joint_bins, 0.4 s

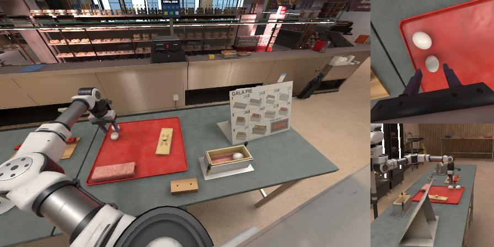R joints -51 95 92 69 85 90 -5, 849 178 932, 0 -1 -100, -22 -98 1, 52. Torso joints 642. Base. Camera 247 -31 1439, 67 -27 -69, -37 -93 0

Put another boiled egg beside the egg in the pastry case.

127 122 133 131 133 120 128 106 128 128 128 128
